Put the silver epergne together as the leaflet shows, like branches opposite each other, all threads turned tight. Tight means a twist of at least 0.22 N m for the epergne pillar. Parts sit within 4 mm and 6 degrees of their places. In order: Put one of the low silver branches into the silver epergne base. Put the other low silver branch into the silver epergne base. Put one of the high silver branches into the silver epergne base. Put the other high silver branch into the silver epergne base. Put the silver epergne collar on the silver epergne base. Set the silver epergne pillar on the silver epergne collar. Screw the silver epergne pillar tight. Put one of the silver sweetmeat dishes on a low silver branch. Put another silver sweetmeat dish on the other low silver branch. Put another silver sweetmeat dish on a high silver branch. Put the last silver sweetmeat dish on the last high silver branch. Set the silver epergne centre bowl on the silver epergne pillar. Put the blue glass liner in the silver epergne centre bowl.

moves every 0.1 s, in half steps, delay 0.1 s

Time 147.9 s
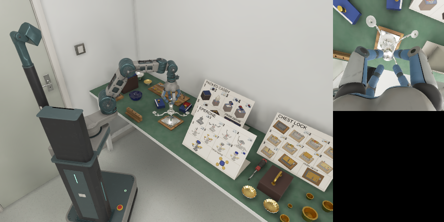C538 R511753597502600500528499404044t500468657i531500657m500531657r468500657e441681579

R505474446496512477500e453470479
R505480420497520467500e432464473
R508482397498524457500e414462470
R510482384498526450500
R510482380501526448500
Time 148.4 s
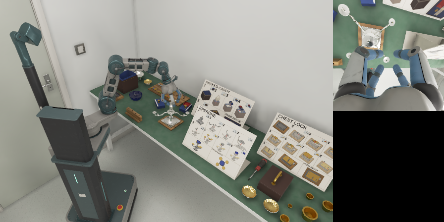C538 R513746577530595496511492401044t500468657i531500657m500531657r468500657e426673573

R509484378504526449500
R510488377505526450500
R513492378507526454500
R513498378510524459500
R513504378513522464500
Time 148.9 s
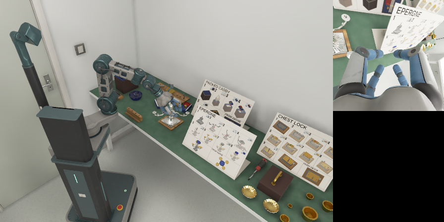C538 R517743545566574488485497401044t500468657i531500657m500531657r468500657e408669567

R515508377515520470500
R516514379515520475500
R516520379516520481500
R514526380517520485500
R514530380517520490500
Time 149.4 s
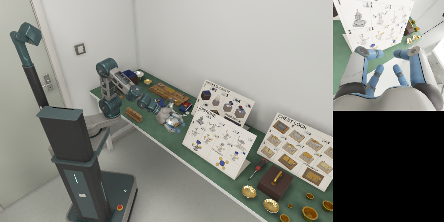C538 R521746512579559483467516407044t500468657i531500657m500531657r468500657e416669556

R515532381517518494500
R514532384516518495500
R514532387516518495500
R513530394516518495500
R512524411513514495500
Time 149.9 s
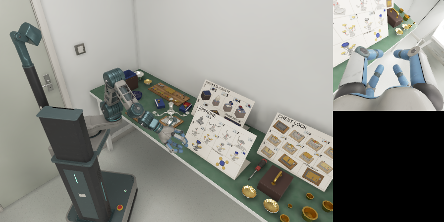C538 R524754481579558478453532418044t500468657i531500657m500531657r468500657e430673533

R508518435508510498500
R503510463503506498500
hold
hold
hold
